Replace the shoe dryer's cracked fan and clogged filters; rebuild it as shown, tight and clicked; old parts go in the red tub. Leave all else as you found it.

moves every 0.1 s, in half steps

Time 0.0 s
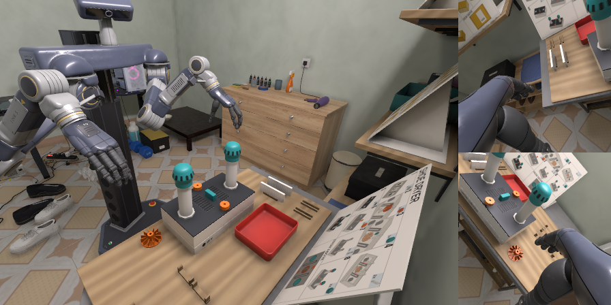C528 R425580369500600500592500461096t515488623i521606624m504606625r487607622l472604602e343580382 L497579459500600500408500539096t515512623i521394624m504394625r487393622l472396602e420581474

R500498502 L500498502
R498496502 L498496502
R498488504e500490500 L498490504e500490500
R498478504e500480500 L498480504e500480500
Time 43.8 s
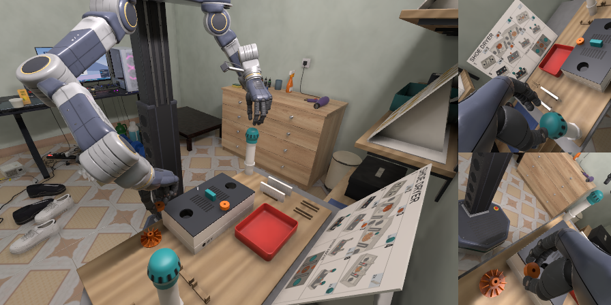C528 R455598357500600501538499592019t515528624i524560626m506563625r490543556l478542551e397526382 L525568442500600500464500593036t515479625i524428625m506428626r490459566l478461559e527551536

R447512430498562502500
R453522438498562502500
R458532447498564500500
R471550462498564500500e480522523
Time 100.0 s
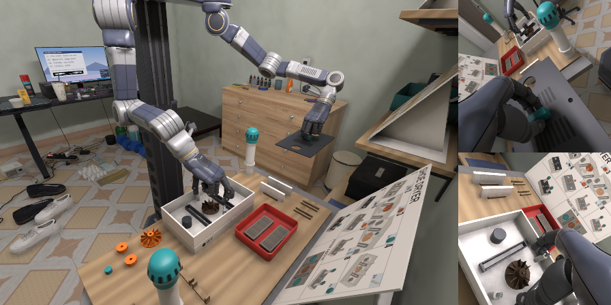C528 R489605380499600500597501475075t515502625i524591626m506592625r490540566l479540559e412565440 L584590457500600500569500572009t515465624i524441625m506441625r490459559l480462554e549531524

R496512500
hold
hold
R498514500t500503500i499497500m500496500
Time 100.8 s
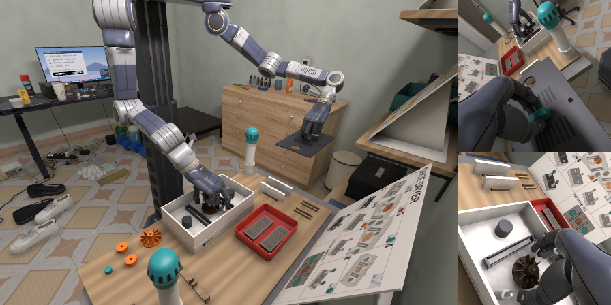C528 R489614379500600500597500476065t515506625i524586626m506585625r490540566l479540559e412565441 L584590457500600500569500572009t515465624i524441625m506441625r490459559l480462554e549531524

Rt500503500i500496500m500495500
Rt500504500i500496500m500495500
Ri500496500m500495500
Rt500504500i500495500m500495500
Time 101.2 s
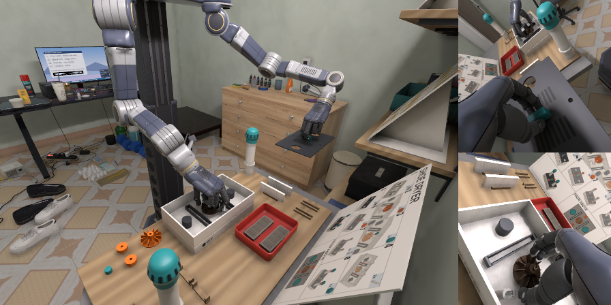C528 R489615379500600500597500476056t515510625i524582626m506580625r490540566l479540559e412565441 L584590457500600500569500572009t515465624i524441625m506441625r490459559l480462554e549531524

Rt500504500i500495500m500499500
Rt500504500i500495500
Rt500503499i500499499m500497499
Rt501508499i500497499m500494498r500500498l500500499
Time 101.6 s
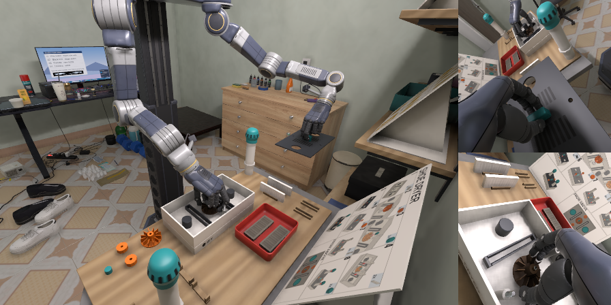C528 R489615379500600500597500476052t515512625i524578626m506579626r490540566l479540559e412565441 L584590457500600500569500572009t515465624i524441625m506441625r490459559l480462554e549531524

Rt501513498i499494499m500492498r500500497l500500497
Rt501514499i499493500r500500497
Rt501514498i499491499m500491498r500500497l501500498
R498498502r500500497l501501498
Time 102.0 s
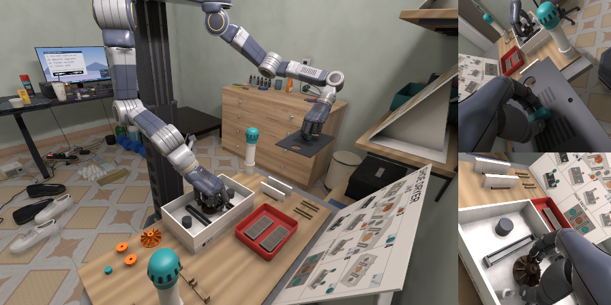C528 R489615379500600500597500475049t515514624i524578625m506577625r490540563l479540556e412565441 L584590457500600500569500572009t515465624i524441625m506441625r490459559l480462554e549531524

R498492502r500500497l501501498
R498482502r500500497l500500498
R498458502r500500497l500500498
R502436500
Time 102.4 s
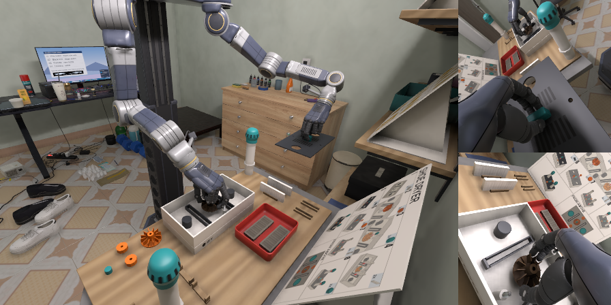C528 R489610379500600500597500476049t515513624i524577625m506577625r490540559l479540553e412565441 L584590456500600500569500572009t515465624i524441625m506441625r490459559l480462554e549531524

R523432492500508500500r500501498l500501498
R548444480500518500500
R569468469502526500500
R583488466502530500500t501515499m500492499r499501499l500501499
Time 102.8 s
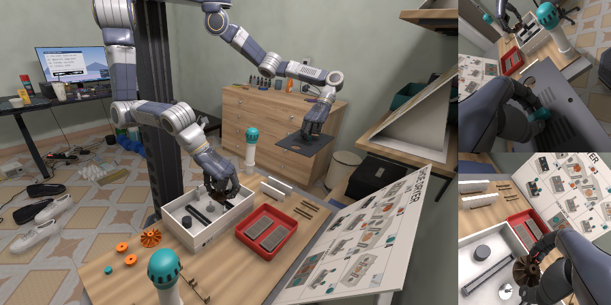C528 R499599376499600500593501464049t515513624i524577625m506577625r490541557l479541551e415563431 L584590457500600500569500572009t515465624i524441625m506441625r490459559l480462554e549531524

R589496465500532498500
R587496465498532498500
R587494465498534500500i500493499r500502499
R585498467498532500500
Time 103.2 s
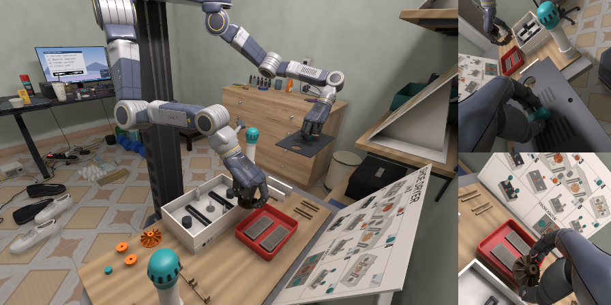C528 R518598368499600501582501443049t515513624i524577625m506576626r490542556l478542551e428558417 L584590456500600500569500572009t515465624i524441625m506441625r490459559l480462554e549531524

R572518472498528498500
R556542476498522498500
R529556486498512498500
R506556496
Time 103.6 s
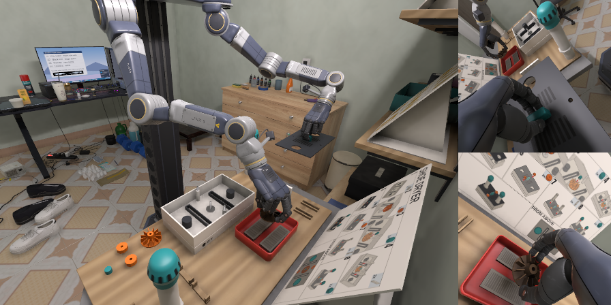C528 R531604363499600501572501431049t515513625i524577625m506576626r490543556l478542551e440551412 L584590457500600500569500572009t515465624i524441625m506441625r490459559l480462554e549531524

R494536502
R492512501
hold
R496500500
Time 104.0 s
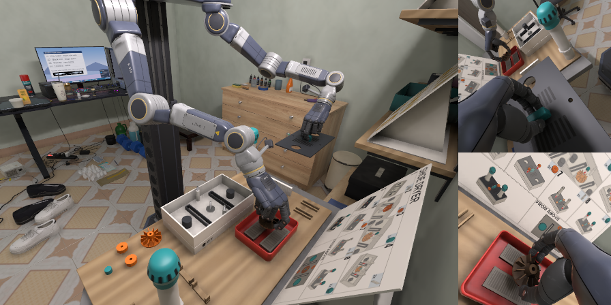C528 R531610363500600500572500430049t515513625i524577625m506576626r490543556l478542551e440552413 L584590457500600500569500572009t515465624i524441625m506441625r490459559l480462554e549531524

R498504500
R498526500500502500500
R498548502500504500500
R498546502
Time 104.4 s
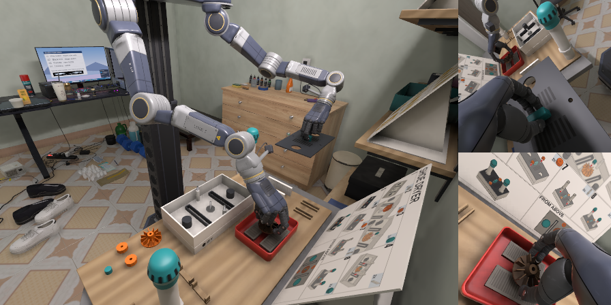C528 R531616363500600500571500429049t515513625i524577625m506576626r490543556l478542551e442551413 L584590457500600500569500572009t515465624i524441625m506441625r490459559l480462554e549531524

R498528500
R498510500
hold
R496500502
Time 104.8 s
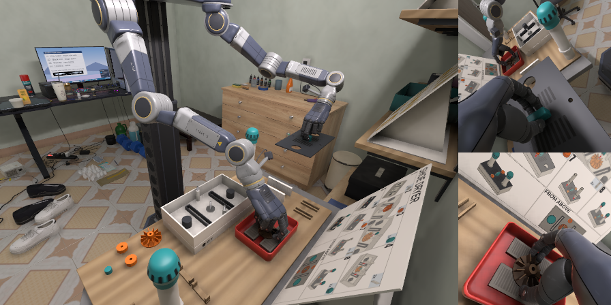C528 R532620363500600500571500429049t515513625i524577625m506576626r490543556l478542551e443551413 L584590457500600500569500572009t515465624i524441625m506441625r490459559l480462554e549531524

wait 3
Rt500508499i499497500m500496499
R496498500t500499500i500499500m500499500
Rt500498500i500501500m500501500
R496492500t500498500i500503500m500503500
R498460500t500497500i500504500m500504500
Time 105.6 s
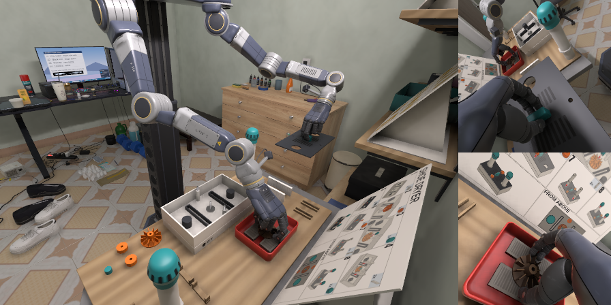C528 R531619363500600500571500429054t515510624i524580625m506579626r490543556l478542551e443551413 L584590457500600500569500572009t515465624i524441625m506441625r490459559l480462554e549531524

R494424500t500493500i500508500m500510500r500499502l500499501e485502489
R478408500500498500500t500492500i500511500m500512500r500496504l501497503
R454414500502494500500r500499505l500499504
R424442496502490500500r500499503l500499503
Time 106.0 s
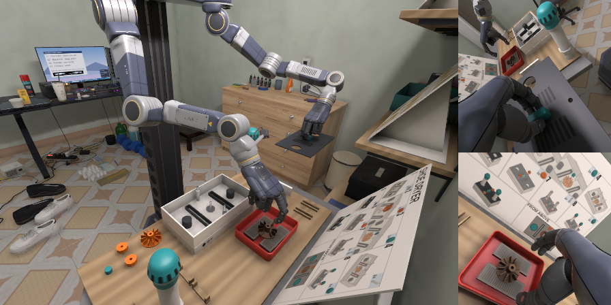C528 R525601362500600500573500431074t515502625i524591625m506591626r490541560l478540554e436554413 L584590457500600500569500572009t515465624i524441625m506441625r490459559l480462554e549531524

R400472494500488500500r500500502l500499505
R388490493500486500500r500500502
R386496491502486502500r500500502l501500504
R388500491502486502500r500500502
